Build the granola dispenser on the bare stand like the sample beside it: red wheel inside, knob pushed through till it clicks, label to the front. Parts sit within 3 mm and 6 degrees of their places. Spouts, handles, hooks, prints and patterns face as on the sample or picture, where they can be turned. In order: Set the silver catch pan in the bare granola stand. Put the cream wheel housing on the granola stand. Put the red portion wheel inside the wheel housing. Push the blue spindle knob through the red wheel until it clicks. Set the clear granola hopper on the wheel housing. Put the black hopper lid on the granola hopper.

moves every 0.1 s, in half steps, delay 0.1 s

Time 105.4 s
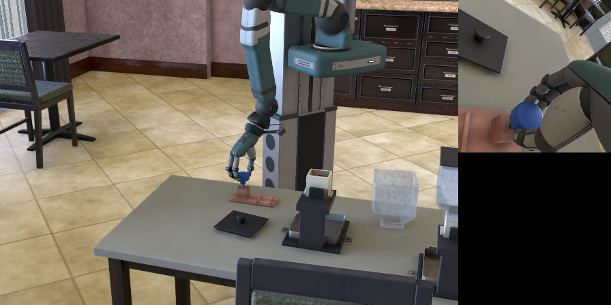C521 R511689707501600499420500440033t515522624i524570625m506569625e523549722

R500470500t502529491
R501450499501496501500
R506438497506490503500
R518446487514472509500
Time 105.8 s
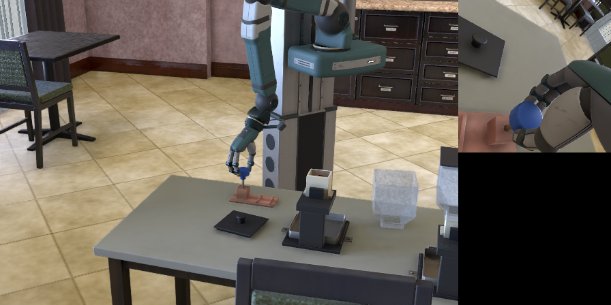C521 R511683707500600500421500439033t516522624i524570625m506569625e525542723

R529460476519454515500
R537472469523444519500
R540478466522442521500
R541482468520442522500
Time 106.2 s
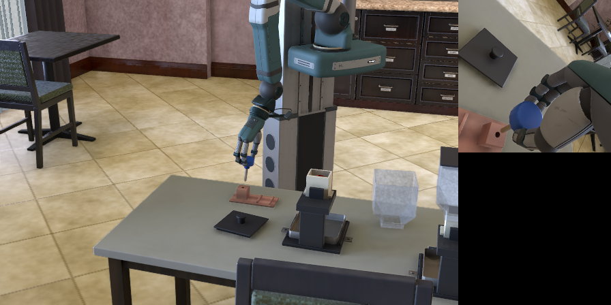C521 R516674704489599511442502419033t516522624i524570625m506569625e532532721

R542484469520442522500
R544486468519442523500
R544486468517442525500
R547486471517442525500
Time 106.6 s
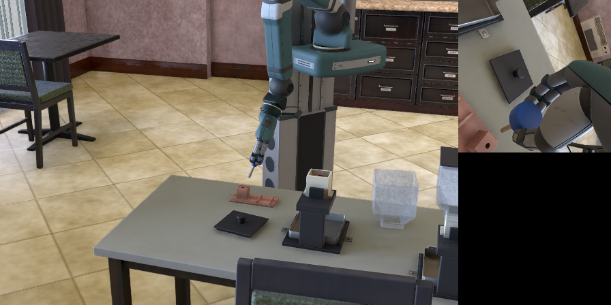C521 R523670697466593515481509402033t516522624i524570625m506569625e541529716

R545488472516442526500
R546488474514442528500
R548490478512444527500
R549490480510444529500
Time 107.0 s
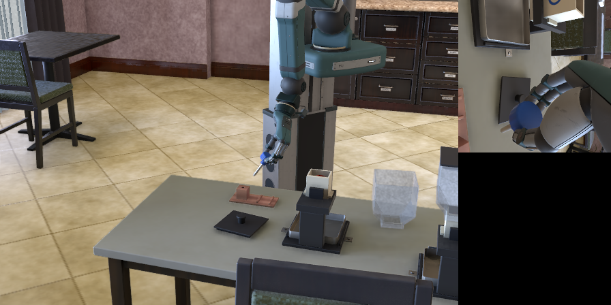C521 R532667691444582506520521404033t516522624i524570625m506569625e550527711

R549490482511444530500
R549492485510444532500
R550494487508444533500
R551494488506444533500
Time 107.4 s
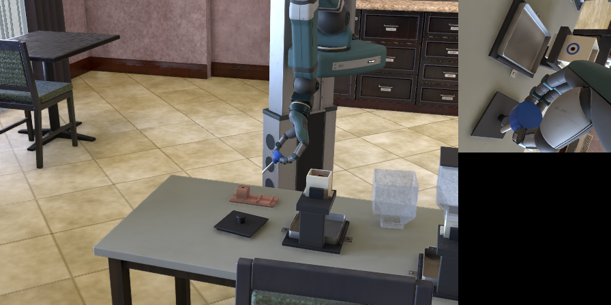C521 R541664687428568485551536422033t516522624i524570625m506569625e558528706

R551494491504446534500
R550498492503446536500
R550500492501446537500
R549504491500446538500
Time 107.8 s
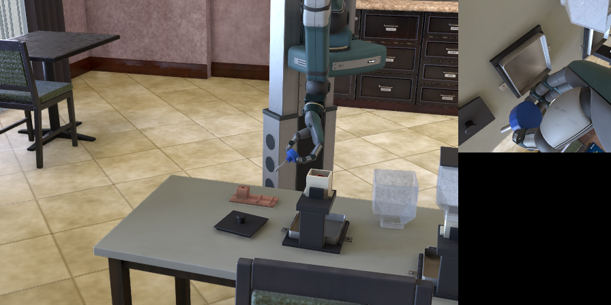C521 R552662684425550456566554448033t516522624i524570625m506569625e566532700

R549508491500448538500
R547514489498448540500
R546520485495450542500
R540528482494452544500
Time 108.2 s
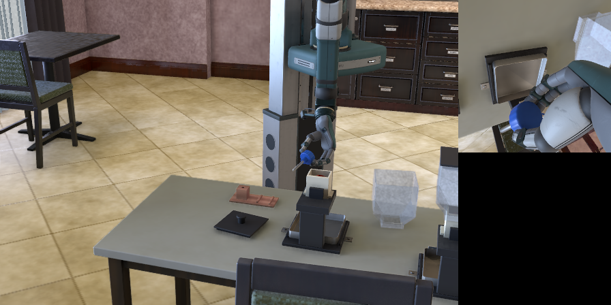C521 R562663681436529429563573473033t516522624i524570625m506569625e574541694

R536532480494454544500
R529530479494460541500
R524526478493468534500
R514518482493478525500
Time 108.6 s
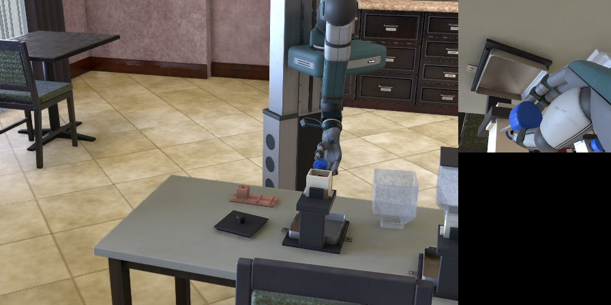C521 R571669676458509410544589488033t516522624i524570625m506569625e580555689

R505510485496486517500
R500502492500494508500
R500500497
hold
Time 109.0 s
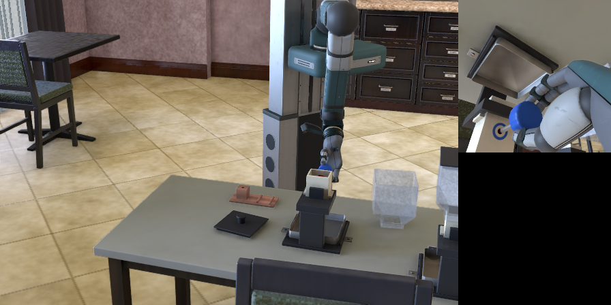C521 R573671673468501405533594489033t516522624i524570625m506569625e581561688

hold
R499500496499502499500
R499500490497502497500
R499500487
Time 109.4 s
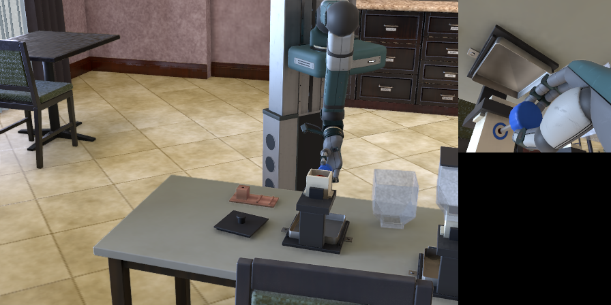C521 R573671672467500406533594489033t516522624i524570625m506569625e581561688

R498500489
R495500488501500501500
R495500486
R495500483501500501500
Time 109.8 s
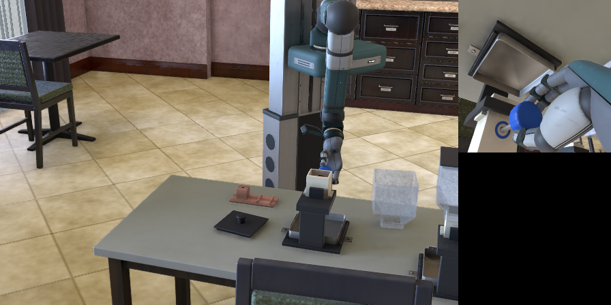C521 R572671669467500406533594488033t516522624i524570625m506569625e581560688

R494498481
R492498480500500503500
R491500478500500503500
R491500478
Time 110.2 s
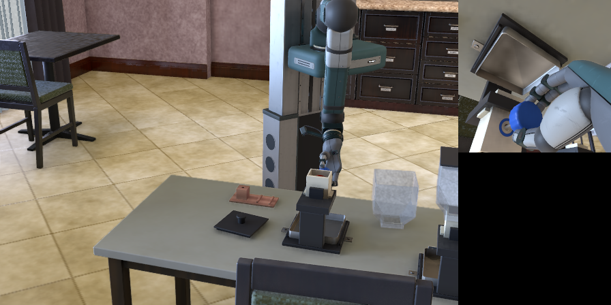C521 R571671665467500406532594489033t516522624i524570625m506569625e580558688

R492498480501500501500
R494498481
R495500486501500501500
R495500488
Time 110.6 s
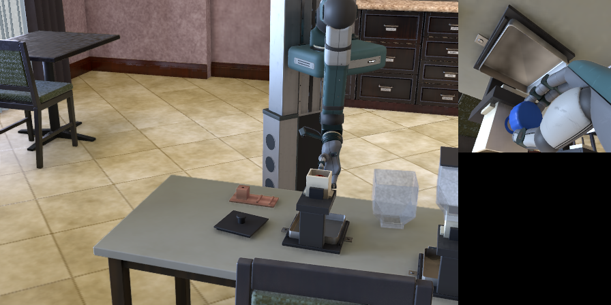C521 R569671661466500406531595489033t516522624i524570625m506569625e579557689

R495500488
R496500487499500501500
R496498487
hold
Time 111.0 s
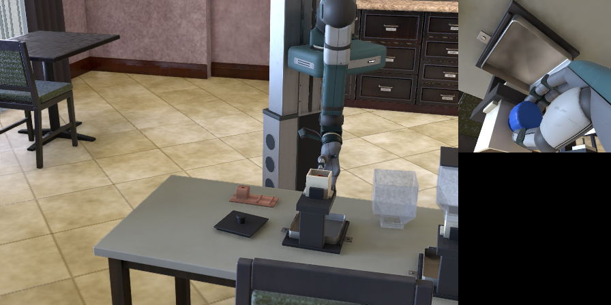C521 R569671659467500406530595490033t516522624i524570625m506569625e579556689

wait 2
R499498499
R500498503
R503500506
R504500510
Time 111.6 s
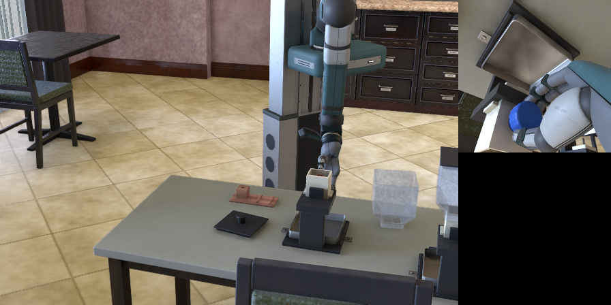C521 R568671659467500406530595490033t516522624i524570625m506569625e578556689

hold
hold
R500500503t502522494i498488497m500489496
R500500500t500507499i499496499m500496499
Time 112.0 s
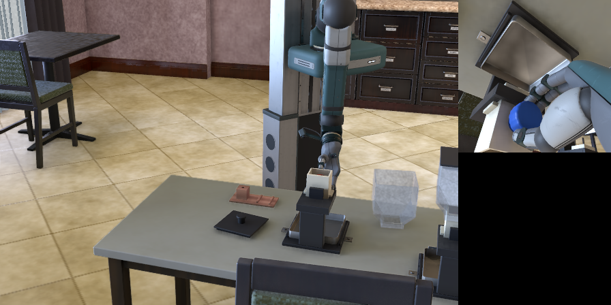C521 R569671659467500406530595489033t516522624i524570625m506569625e579556689

Rt500499500i500501500m500501500
R501498504t500497500i500503500m500503500
R506498522500500500500t500496500i500505500m500505500
R513500537502500496500t500496500i500505500m500506500
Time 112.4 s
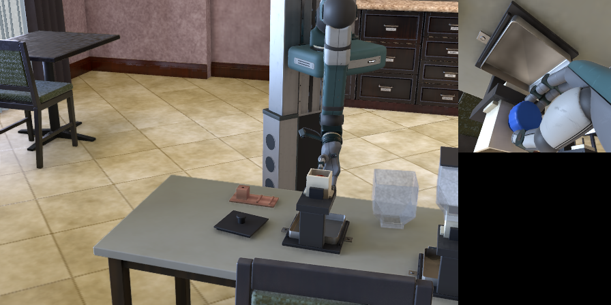C521 R569671660467500406530595489038t516520624i524573626m506572626e579556689

R517498539504510480500t500498500
R519494529506522462500i500501500m500502500
R522492518509530451500i500499500
R524490508511534447500
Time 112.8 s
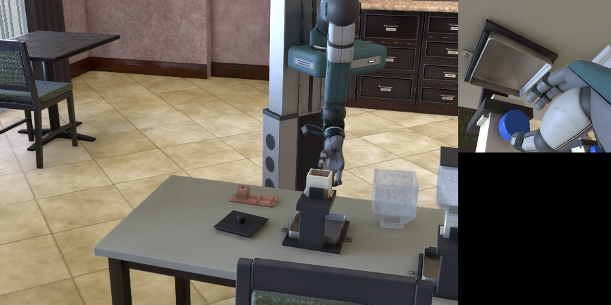C521 R572671667458510410547588489045t516517624i524577625m506577626e581554689

R524488500511538447500m500499500
R526488498511540447500t499501500
R524488497512542448500
R523488495514544450500
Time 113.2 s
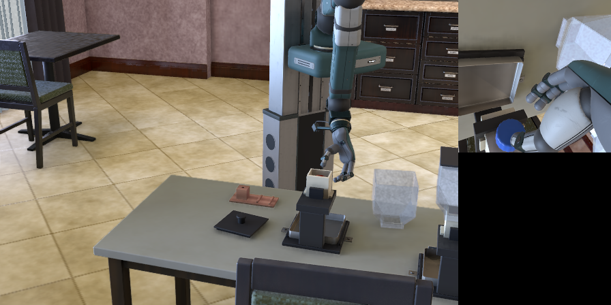C521 R577669668444537426572565478044t515517624i524576625m506576626e586543692

R523488495513546452500
R523488495513546452500
R522488494513548455500
R520490492515550457500
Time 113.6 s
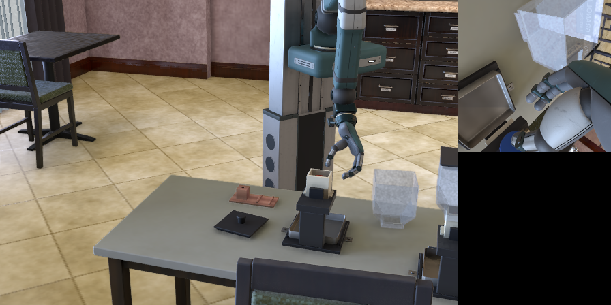C521 R581668668441564451580541457043t515518624i524576625m506576626e588533697

R520490492515552457500
R520490492515552460500
R517490492513554461500
R517492492513554464500
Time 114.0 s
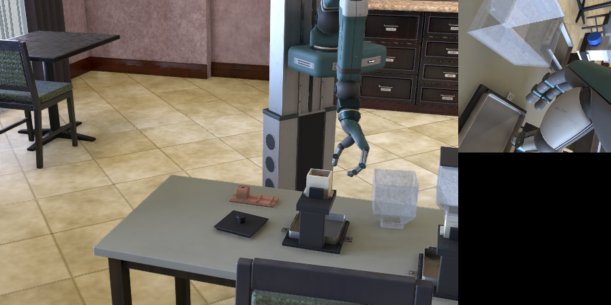C521 R585666668450585480568524431043t515518624i524576625m506576626e589526701

R516492494513556464500
R516492494514558465500
R515492492513558467500
R514494495513558469500
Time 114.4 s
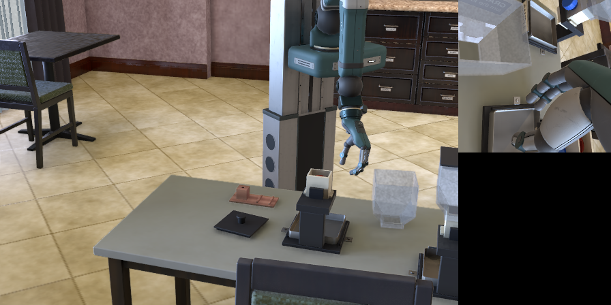C521 R589665668471596506540518410043t515518624i524576625m506576626e589522703

R514494495513558469500
R514496495514560471500
R514496495513560472500
R513496496512562475500
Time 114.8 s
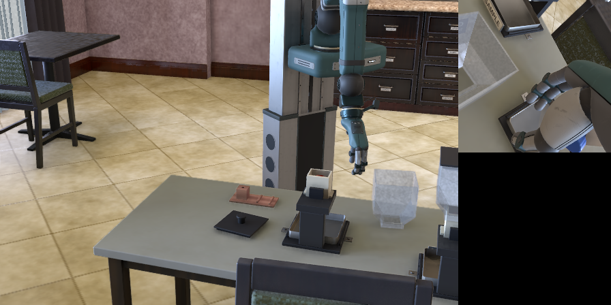C521 R593664667499597523503523403043t515518624i524576625m506576626e589521704

R513496496512562475500
R513496499514562477500
R514498501514562479500
R514498501514562479500
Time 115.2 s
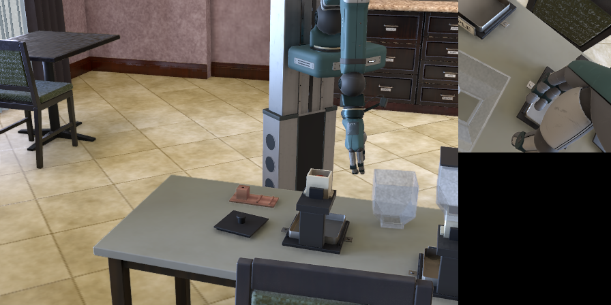C521 R597663667528593526465535413043t515518624i524576625m506576626e589520704

R516500499514564482500
R517500501514564482500
R517500504513564485500
R517500504515564486500
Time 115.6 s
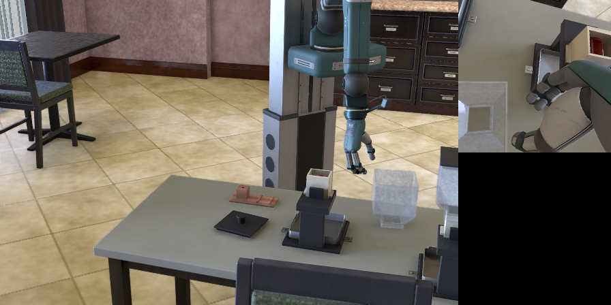C521 R602663667550585516435549442043t515518624i524576625m506576626e590521704

R518502502513564488500
R518506502515564489500
R517510504515564492500
R514512503513560493500
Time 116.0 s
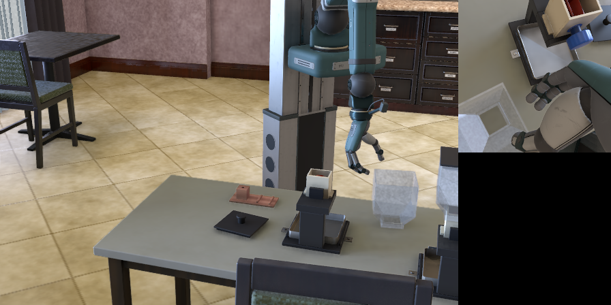C521 R606664667561580499422559482043t515518624i524576625m506576626e593521704

R508512503510548496500
R504510502507532499500
R501504501504516499500
hold
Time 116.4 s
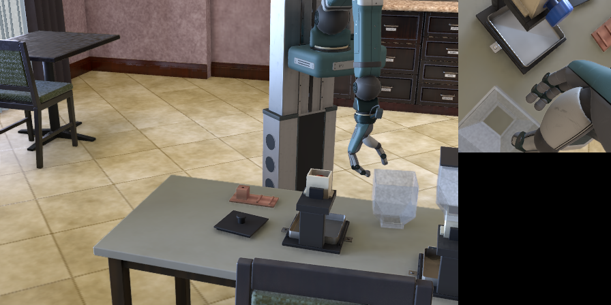C521 R608666667560579485422561511043t515518624i524576625m506576626e596523703

R500500500
hold
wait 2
R499508499t500505500i500495500m500494500
R497520500
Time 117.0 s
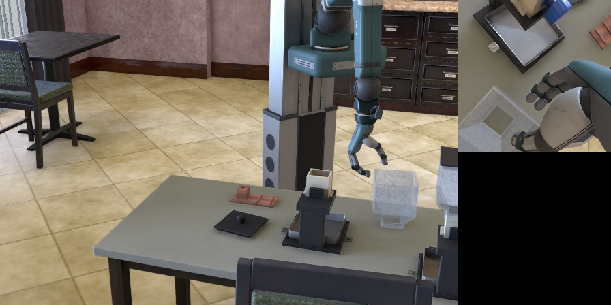C521 R608666667560579485422561512043t515518624i524576625m506576626e596523703

R497534500t500505500i500495500m500494500
R499540499t500504500i500495500m500494500
R500536497t500504500i500495500m500494500
R500530500t500504500i500495500m500494500
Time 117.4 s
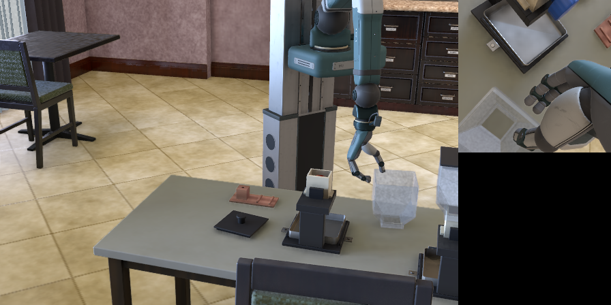C521 R607672667560579485422561512031t515523624i524570625m506569626e596529699

R499520501t500505500i500495500m500494500
R500514500t500505500i500495500m500494500
Rt500505500i500494500m500494500
Rt500505500i500494500m500494499
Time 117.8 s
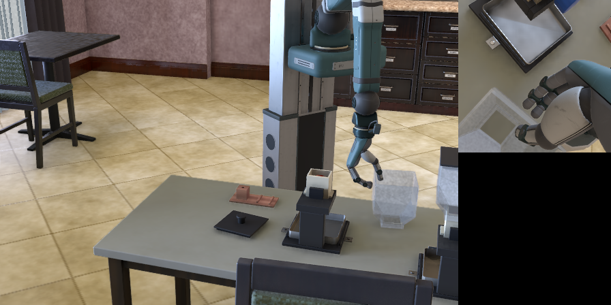C521 R607677667560579485422561511019t515528625i524564626m506561626e597533697

Rt500505500i500494500m500494499
R499500501t500505500i500494500m500499500
Rt500500499i500494500
Rt500500499m500500499
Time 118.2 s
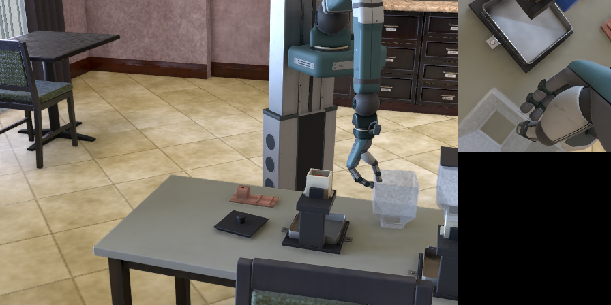C521 R607677667560579485422561511010t515532625i524557626m506557626e597533697

Rt500508498i499497498m500496498
Rt501515496i498495497m500493497
Rt502520494i498493496m500492496
Rt501517494i498493497
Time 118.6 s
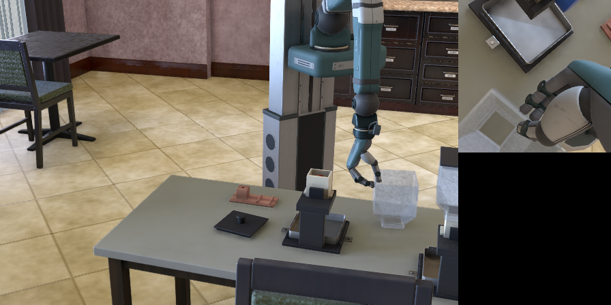C521 R607677667560579485422561512007t515533624i524555625m506556625e596533697

R501496499t501514496m499491496
R503484500t501510497i498493498m498490496
R499470499500498500500
R488450487507484502500
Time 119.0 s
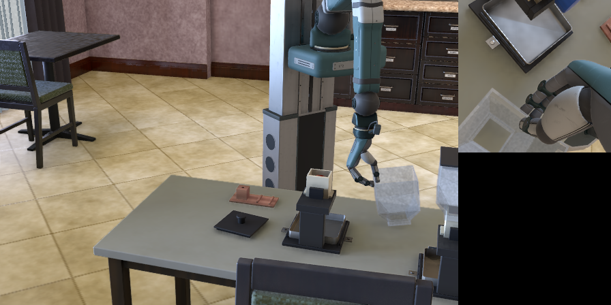C521 R607676667560579485422561512002t515537624i523554625m506555625e596532697

R473432471513468502500
R455418451517454501500
R443412438517446498500
R436410434514440495500
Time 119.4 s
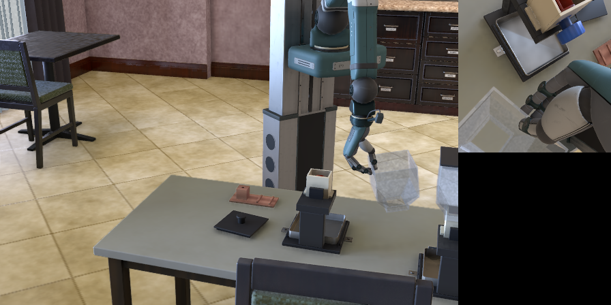C521 R602663662560580504420560500002t515537624i523553625m505554625e591524702

R434408433510438493500
R433408436503436492500
R435408441499438493500t501512496m500493496
R434408446495438494500
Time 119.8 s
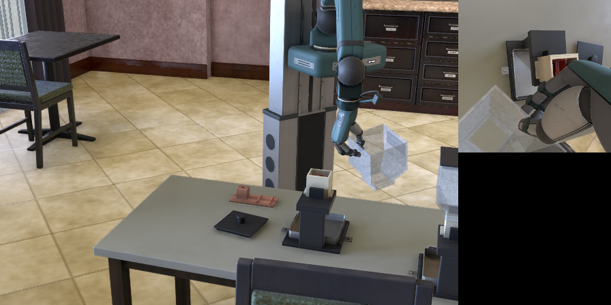C521 R589644649554576535429564470002t515537624i523554625m505553625e583522704

R434412452489438497500
R434430455486444499500
R434450455484452501500
R441472456486460502500
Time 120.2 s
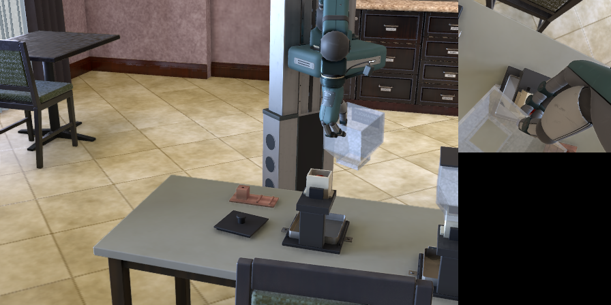C521 R574626638537578550451562439002t515537624i523553625m505554625e577519706

R448484461487466504500
R459494470490474504500
R468498477490480504500t500512496i499494497
R482502486493486504500
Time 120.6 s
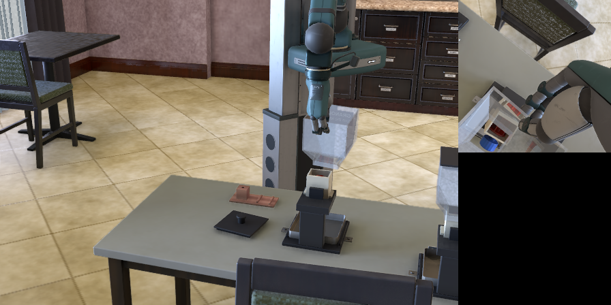C521 R562623630522584550468554422002t515537624i523553625m505554625e573522705

R490506493497490503500
hold
hold
hold
